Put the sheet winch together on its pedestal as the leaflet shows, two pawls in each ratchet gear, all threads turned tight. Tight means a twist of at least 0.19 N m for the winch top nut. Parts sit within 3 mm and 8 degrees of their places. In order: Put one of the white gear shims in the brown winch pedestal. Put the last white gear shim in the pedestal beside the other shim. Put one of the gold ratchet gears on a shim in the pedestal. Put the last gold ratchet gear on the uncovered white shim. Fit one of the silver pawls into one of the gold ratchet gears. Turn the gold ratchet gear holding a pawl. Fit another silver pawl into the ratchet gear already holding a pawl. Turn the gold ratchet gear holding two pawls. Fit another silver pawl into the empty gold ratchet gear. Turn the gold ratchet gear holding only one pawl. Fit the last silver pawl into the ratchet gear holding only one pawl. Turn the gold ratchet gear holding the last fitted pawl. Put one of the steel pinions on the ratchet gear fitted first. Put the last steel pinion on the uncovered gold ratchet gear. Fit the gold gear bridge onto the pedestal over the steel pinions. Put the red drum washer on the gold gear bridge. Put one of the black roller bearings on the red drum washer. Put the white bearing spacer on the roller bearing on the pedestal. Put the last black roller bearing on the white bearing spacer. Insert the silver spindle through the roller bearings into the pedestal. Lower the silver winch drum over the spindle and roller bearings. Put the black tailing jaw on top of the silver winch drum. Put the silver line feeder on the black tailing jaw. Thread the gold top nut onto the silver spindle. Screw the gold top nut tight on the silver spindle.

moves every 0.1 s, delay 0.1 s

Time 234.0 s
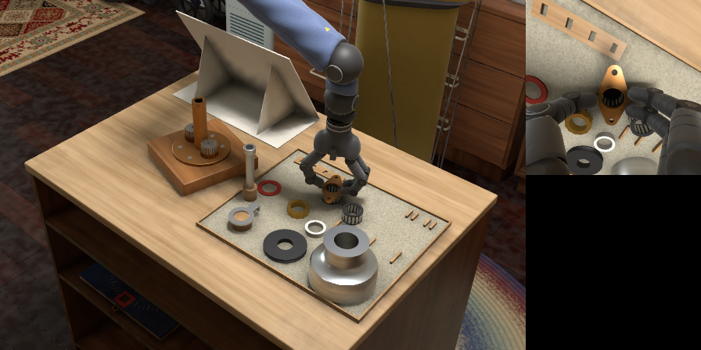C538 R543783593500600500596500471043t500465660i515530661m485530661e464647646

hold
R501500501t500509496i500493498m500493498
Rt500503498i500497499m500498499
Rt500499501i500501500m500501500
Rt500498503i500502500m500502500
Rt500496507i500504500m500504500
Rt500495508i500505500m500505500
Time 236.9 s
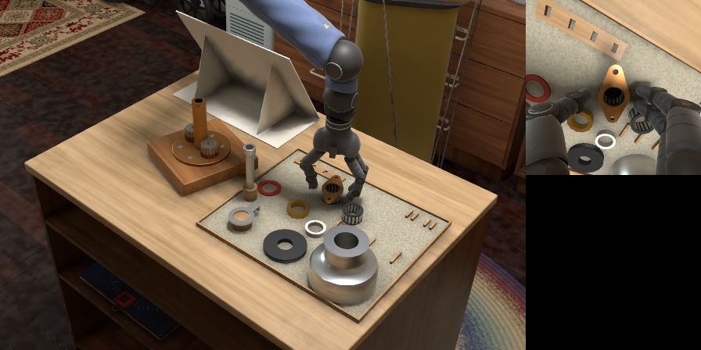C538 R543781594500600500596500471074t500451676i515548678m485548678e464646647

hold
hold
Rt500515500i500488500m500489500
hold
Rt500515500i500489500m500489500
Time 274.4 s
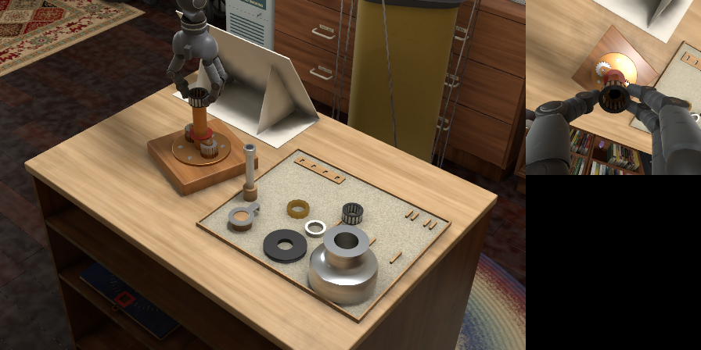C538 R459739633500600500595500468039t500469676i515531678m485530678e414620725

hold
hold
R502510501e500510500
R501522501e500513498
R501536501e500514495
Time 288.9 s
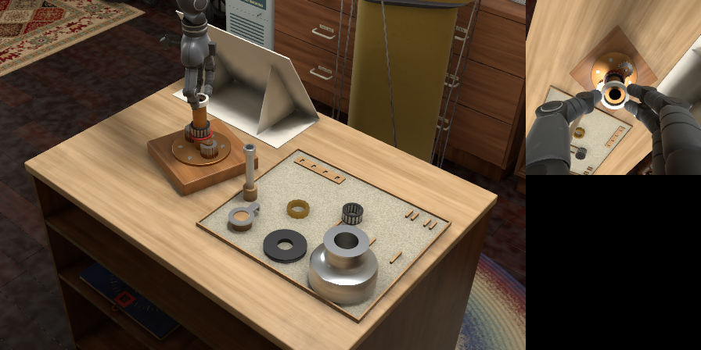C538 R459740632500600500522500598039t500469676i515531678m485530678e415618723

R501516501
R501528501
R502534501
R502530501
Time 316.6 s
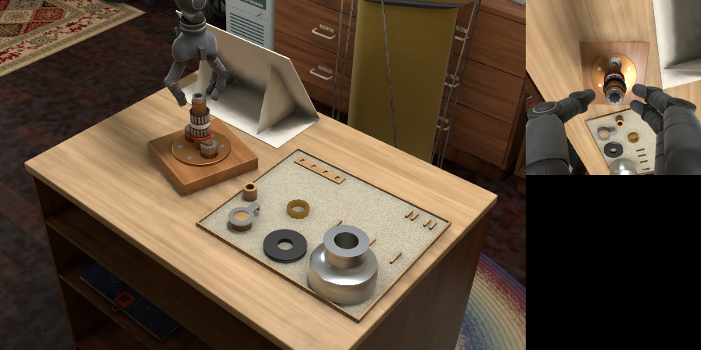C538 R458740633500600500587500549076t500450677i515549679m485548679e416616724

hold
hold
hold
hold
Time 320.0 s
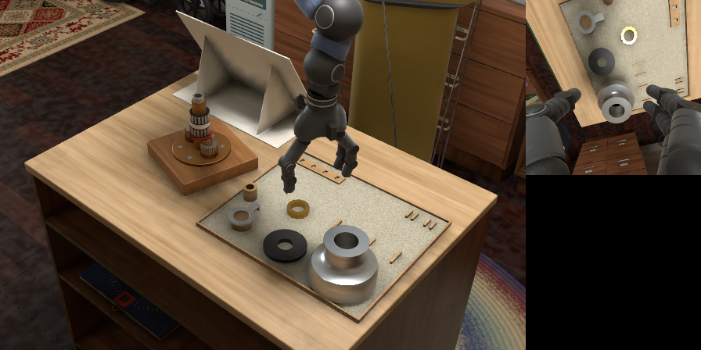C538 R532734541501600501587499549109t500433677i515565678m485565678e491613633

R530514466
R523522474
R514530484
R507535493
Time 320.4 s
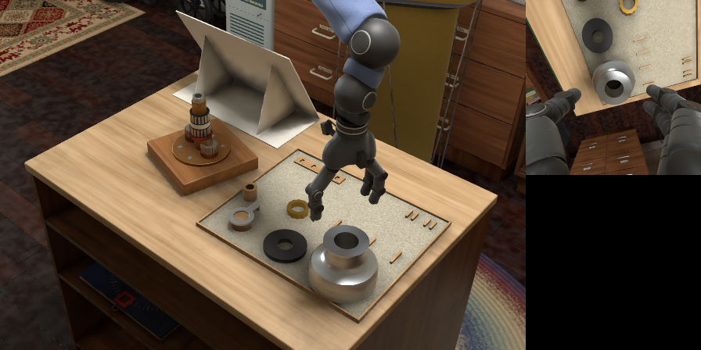C538 R543741527500600501587499549109t500433677i515565678m485565678e508622624

R502529498
R500518501
hold
R501502501
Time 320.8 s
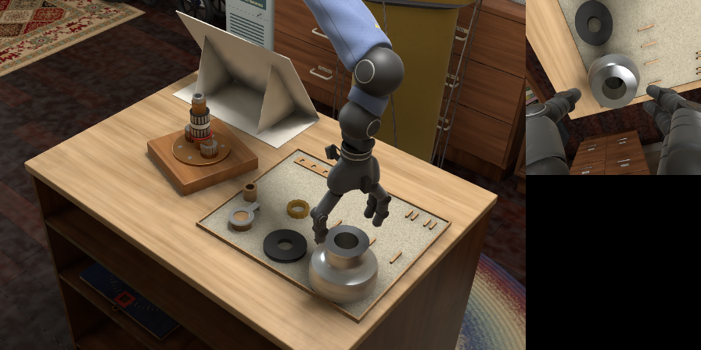C538 R544752525500600500587500549109t500433677i515565678m485565678e509628623

hold
hold
hold
hold
R500500502
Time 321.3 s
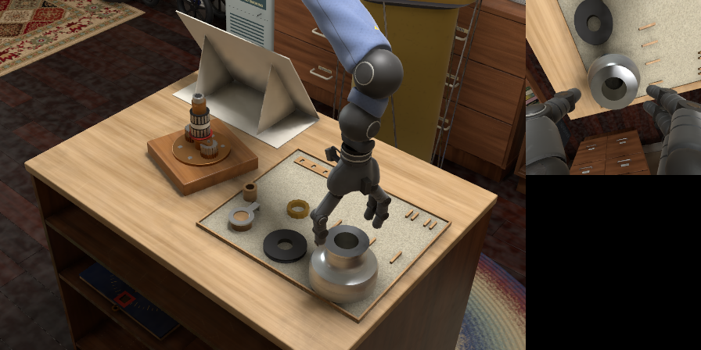C538 R544752525500600500587500549109t500433677i515565678m485565678e509628623

hold
hold
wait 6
R501504501
R501510501
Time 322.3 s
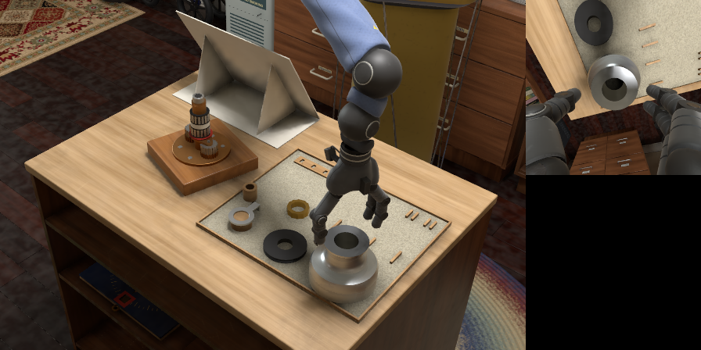C538 R543752525500600500587500549109t500433677i515565678m485565678e509629623

R502518501e508511497
R502522501
R502521501
R501516501
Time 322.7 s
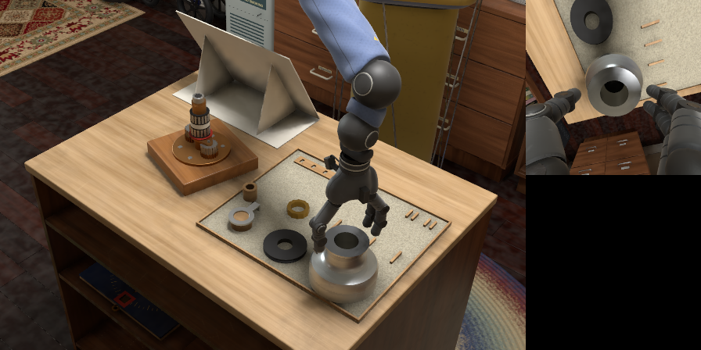C538 R544760525500600500587500549109t500433677i515565678m485565678e511633623

R502511502
R502505501
R502502501
hold
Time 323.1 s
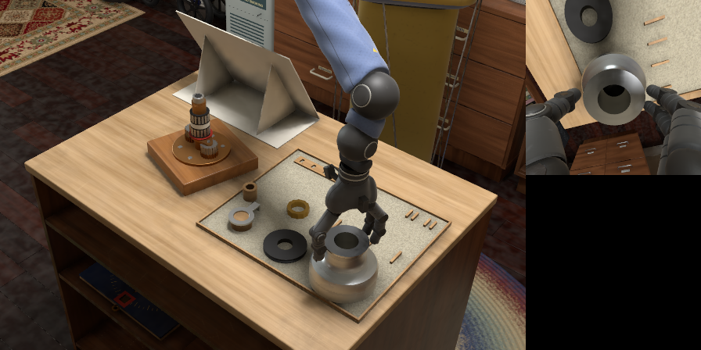C538 R544764525500600500587500549109t500433677i515565678m485565678e511636622

hold
hold
Rt500511500i500493500m500493500
Rt500514500i500489500m500489500
Ri500489500m500489500
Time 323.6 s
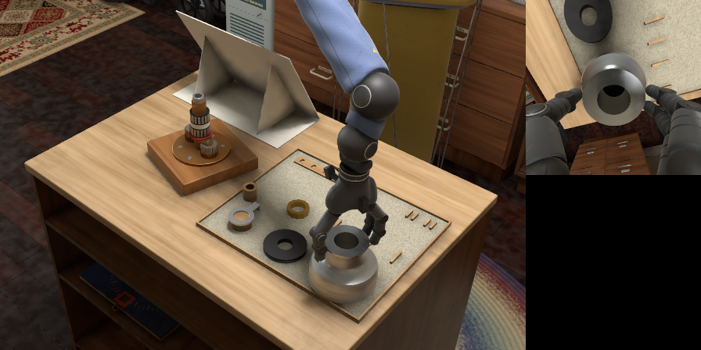C538 R544764525500600500587500549095t500442677i515560678m485560678e511636622

Ri500489500m500489500
Rt500491500i500489500m500489500
Rt500494500i500500499m500500499
Rt500505500i500496499m500496499
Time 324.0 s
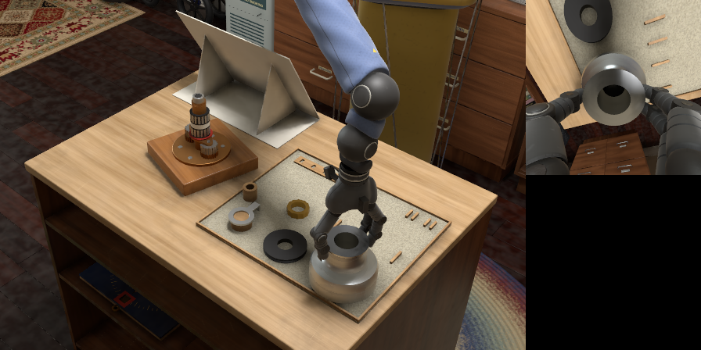C538 R544764525500600500587500549088t500439677i515550678m485550678e511636622

R500500501t500518499i500490499m500490499
Rt500522499i500485499m500485499
hold
Rt500524496i500478497m500479497
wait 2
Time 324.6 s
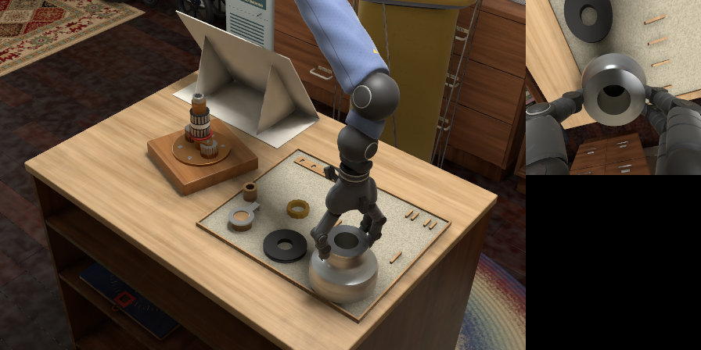C538 R544764525500600500587500549078t500447676i515548678m485547678e511636622

Rt500523497
hold
R501498501
R501496501
R499492504
R495486509
R488478517
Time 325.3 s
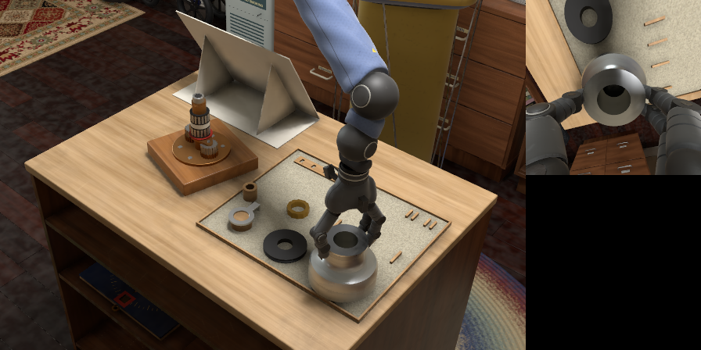C538 R543763527500600500587500549079t500446676i515548678m485547678e508634623

R479469527
R474469535
R471471539
R470474540e457479524
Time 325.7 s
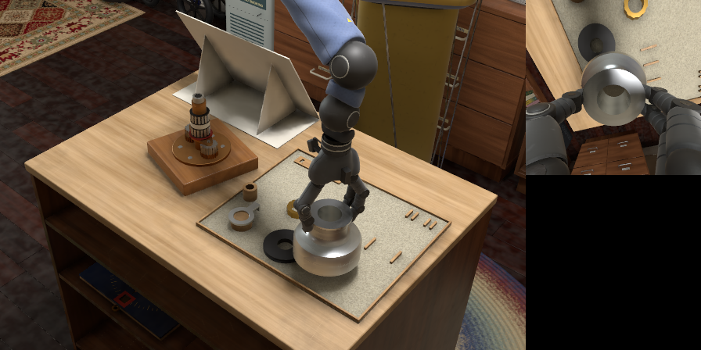C538 R532752540500600499587501549078t500446676i515548678m485547678e488623632

R470474539e460479525
R471474539e461480527
R470474540e462480529
R470473541e463482531
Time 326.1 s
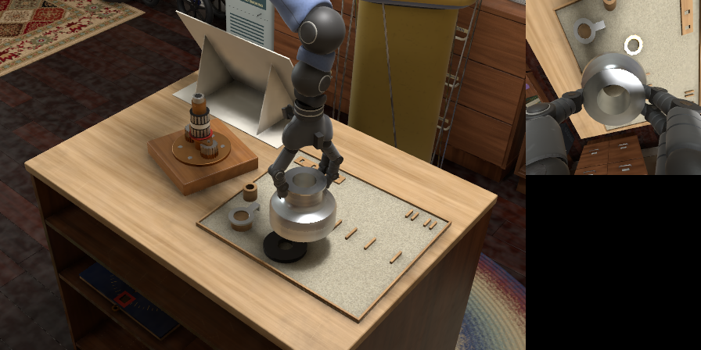C538 R519743557500600499587501549078t500446676i515548678m485547678e469614645

R470473540e466481532
R470474540e467484533
R470474540e468484535
R470474540e469487536
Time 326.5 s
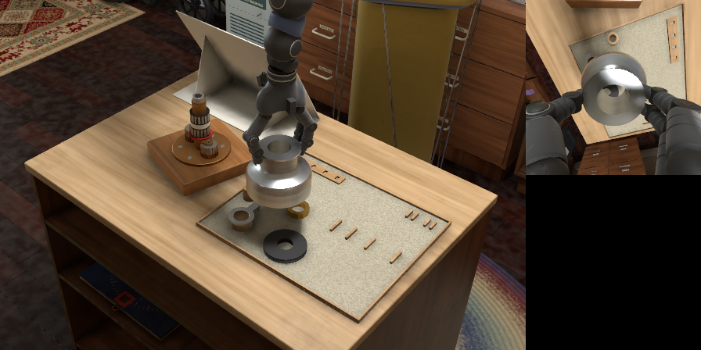C538 R505733574500600499587501549078t500446676i515548678m485547678e453607662

R470474540e471487537
R470473540e472487539
R470474540e474488540
R471474540e475491541
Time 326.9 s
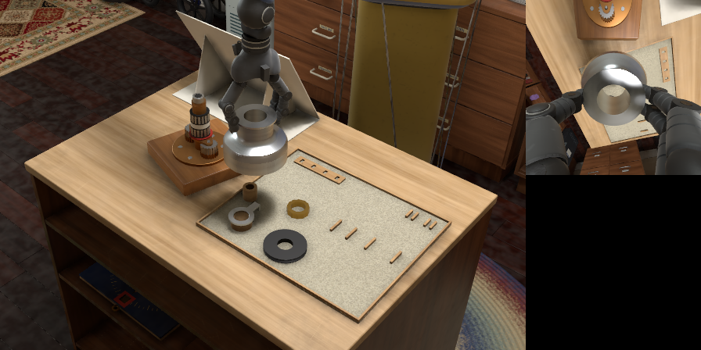C538 R492724591500600499587501549078t500446676i515548678m485547678e439602680

R471474540e476492543
R470473540e477493544
R470474540e478495545
R470476540e479499546
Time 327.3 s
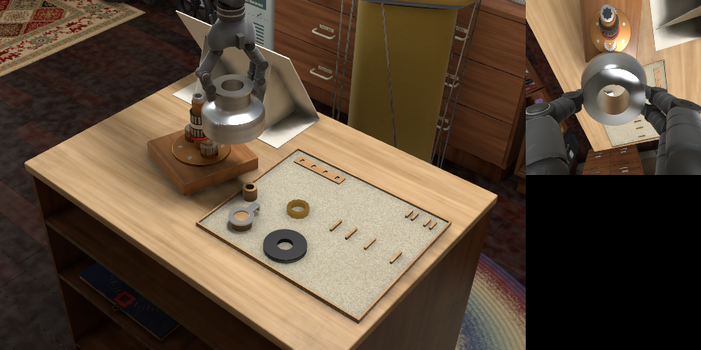C538 R479714608500600499587501549078t500446676i515548678m485547678e428599700

R469479541e480502548
R469484541e481507547
R470491541e482512546
R474502536e486514538
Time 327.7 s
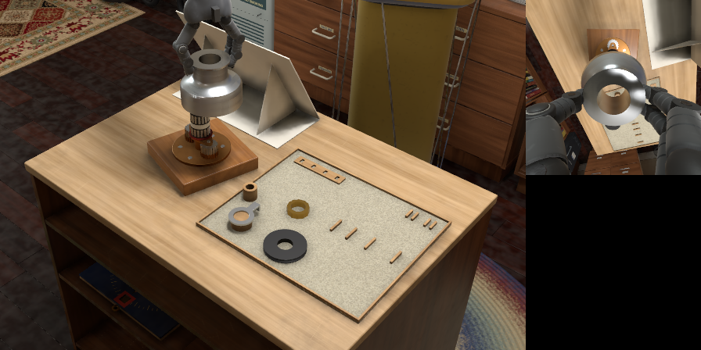C538 R465709626500600499587500549078t500446676i515548678m485547678e419603722

R480512527e490514527
R489521515e494514512
R497529506e497513500
R501533501e499512494
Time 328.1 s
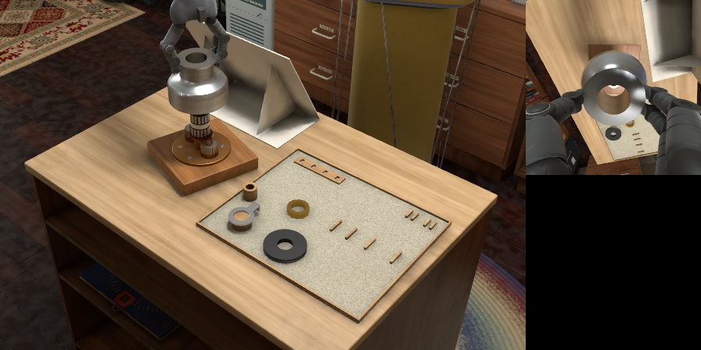C538 R459719633500600499587500549078t500446676i515548678m485547678e416609728

R501532501e499511495
R501526502500500500500e499510496
R501516502e499508498
R501507501e499505500
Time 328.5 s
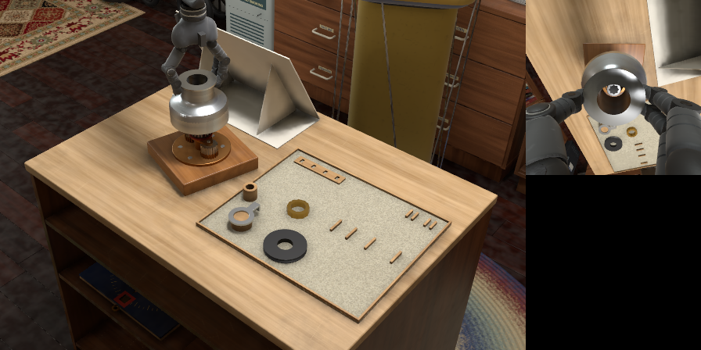C538 R459732633500600500587500549078t500446676i515548678m485547678e416613725

R502500501e499502502
Re500500501
hold
hold
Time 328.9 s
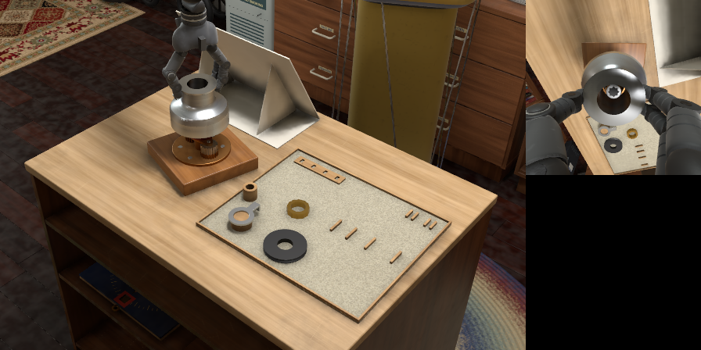C538 R459733633500600500587500549078t500446676i515548678m485547678e416614725

hold
hold
R502495501
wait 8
R501498501
R501500501
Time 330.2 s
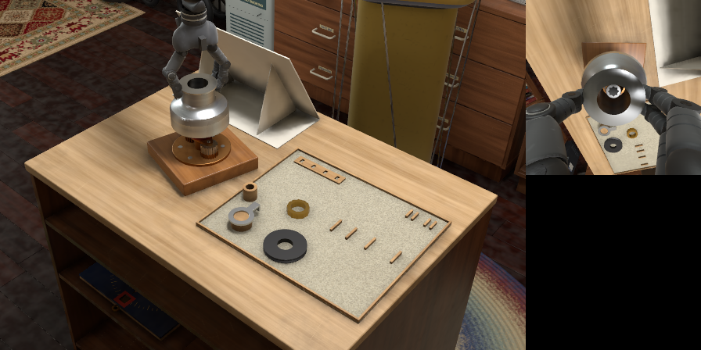C538 R459733633500600500587500549078t500446676i515548678m485547678e416614725

R501500501
R501500501
R502500501
R502499501
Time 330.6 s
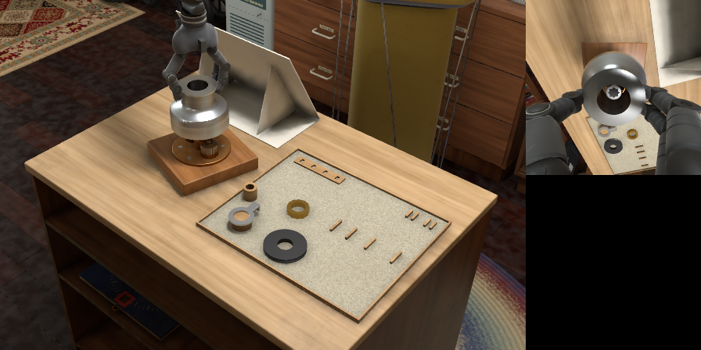C538 R459735633500600500587500549078t500446676i515548678m485547678e416615725

R501498501
R501498501
R501498501
R502498501
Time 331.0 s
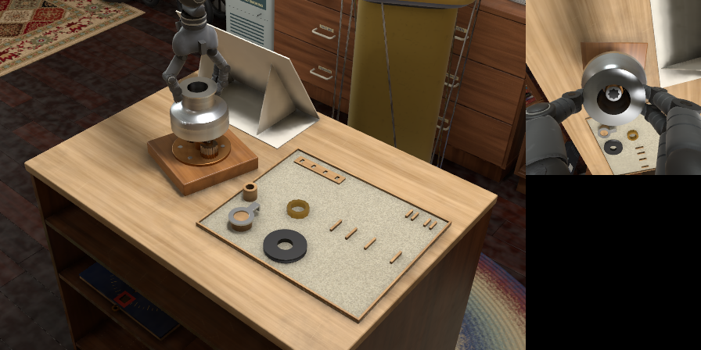C538 R459736633500600500587500549078t500446676i515548678m485547678e416615725

hold
hold
hold
R501503501e500498497
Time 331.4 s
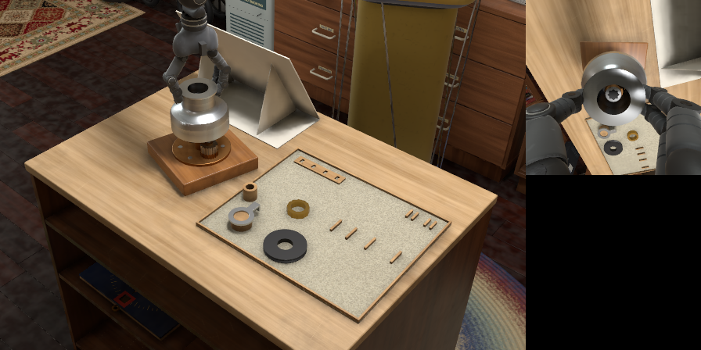C538 R459737633500600500587500549078t500446676i515548678m485547678e416615725

R501511501e500501495
R502522501e500506494
R502530501e499517495
R501525501e497523499
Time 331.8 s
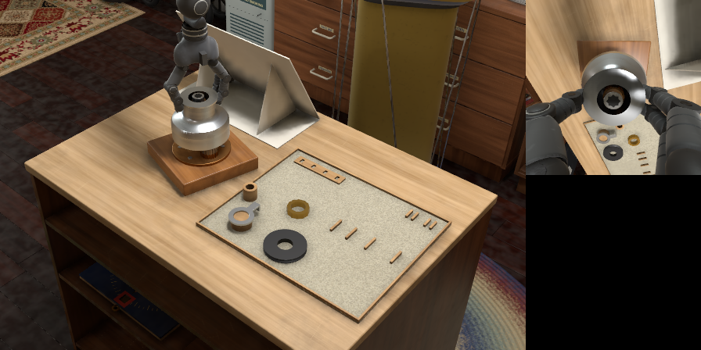C538 R459747633500600500587500549078t500446676i515548678m485547678e416618721

R501516502e497522502
R501506502e497517505
R502500501e498512504
Re499505503
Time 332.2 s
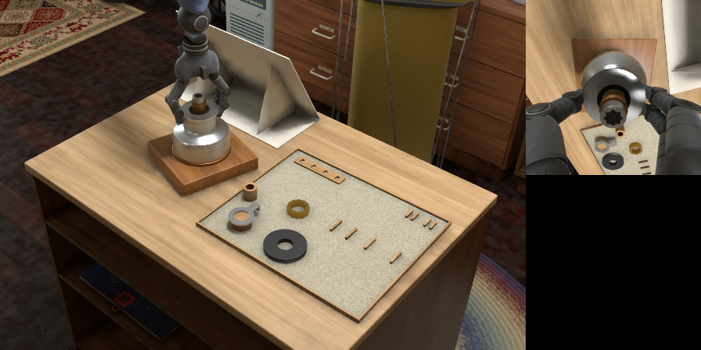C538 R459753633500600500587500549078t500446676i515548678m485547678e415626721

hold
R501496501
hold
hold
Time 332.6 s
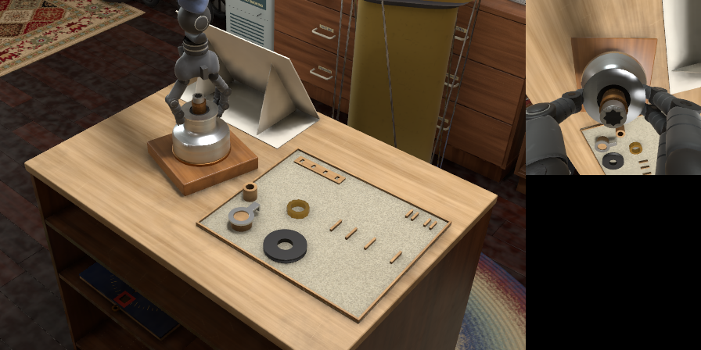C538 R459753633500600500587500549078t500446676i515548678m485547678e415626722

R502500501t500518498i500484498m500486498
Rt500506500i500495500m500495500
Rt500499500i500501500m500501500
R501499501t500498500i500502500m500502500
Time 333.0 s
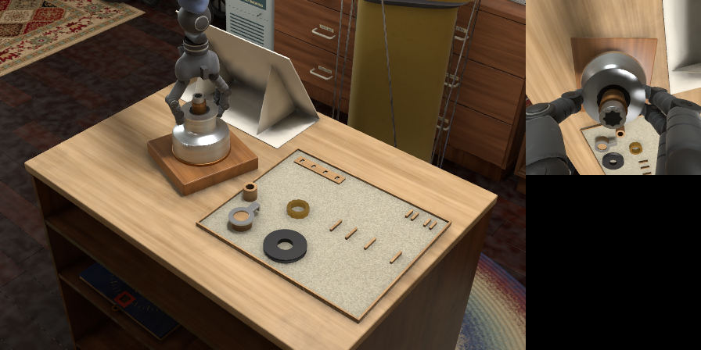C538 R459753633500600500587500549083t500444676i515550678m485548678e415626722

Rt500498500i500503500m500503500
Rt500497500i500504500m500504500
Rt500488500i500515500m500516500
Rt500487500i500517500m500519500
Rt500493500i500512500m500513500
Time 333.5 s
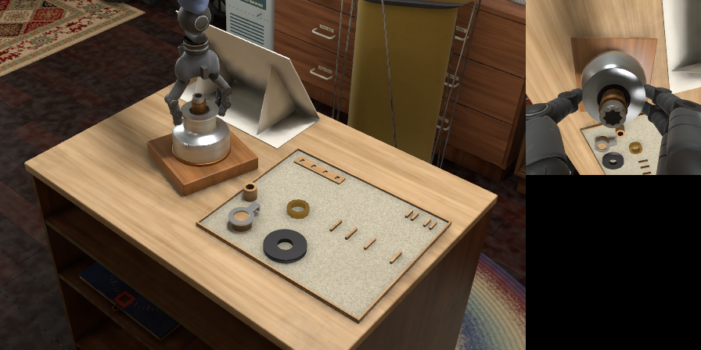C538 R459753633500600500587500549106t500433677i515562678m485562678e415626722

hold
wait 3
R501497501
R501493501
R502483500
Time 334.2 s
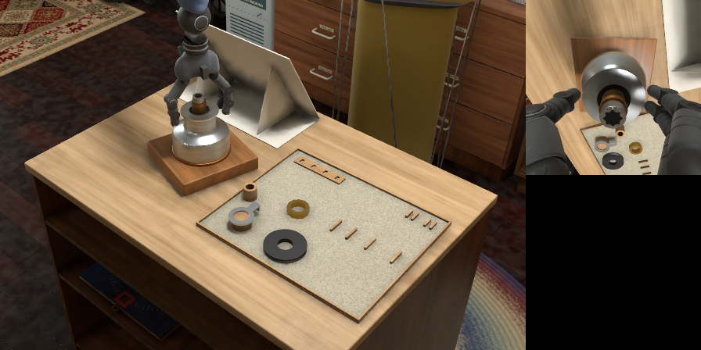C538 R459752633500600500587500549112t500432677i515567678m485567678e414626722

R503473498
R507467491500501500500e502487497
R513468482500502500500e506483485
R520480471501504501500
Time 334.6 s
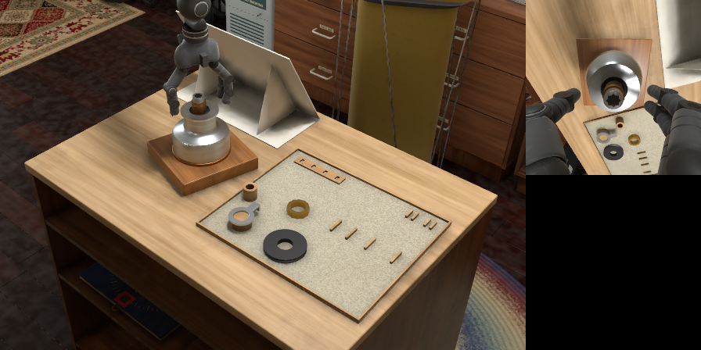C538 R461741630500600499588500548112t500432677i515567678m485567678e415621720

R526494462501505500500
R529507456500505500500
R530514456500506500500e521500449
R530518457499506500500e523503450
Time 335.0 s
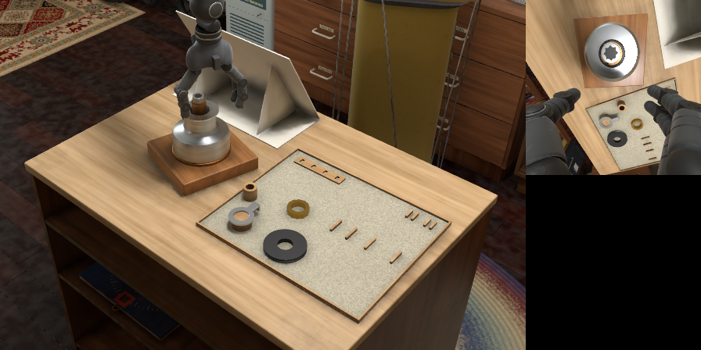C538 R471739613500600500591500541112t500432677i515567678m485567678e424619699

R530518457499506500500e525506451
R529519457499506500500
R530519456499506500500
R530519457499505501500
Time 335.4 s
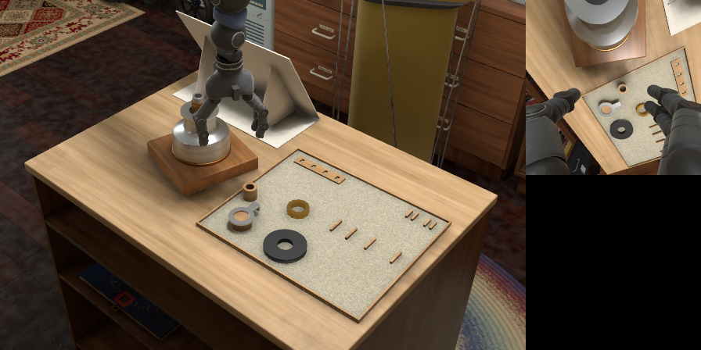C538 R484747594500600501595499533112t500432677i515567678m485567678e435622678

R530519457499505501500
R529519457498506500500e532514460
R529519457498506500500e533514462
R529519457498506500500e538516461
